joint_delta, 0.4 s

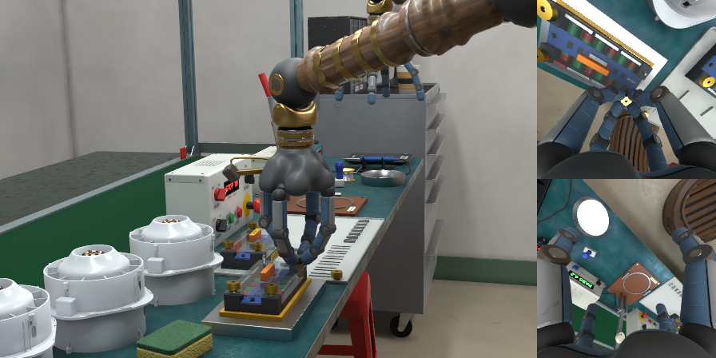R joints 64 89 -84 112 91 -96 -42, 621 -348 275, 0 0 -100, 0 100 0, 195, tips 0 -110 179, 109 0 179, 0 109 179, -109 0 179. L joints 73 88 -108 103 84 -72 -161, 611 490 76, 0 0 -100, 98 -21 0, 14, tips 0 16 179, 17 1 179, 2 -17 179, -17 -1 178. Torso joints 290. Base. Camera 272 1627 426, 32 -93 -18, -95 -32 -3

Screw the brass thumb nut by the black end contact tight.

Rt500500500m500500500r500500500 L503494507500497491612501t500501500i501500500m500499500r499500500 B500500500
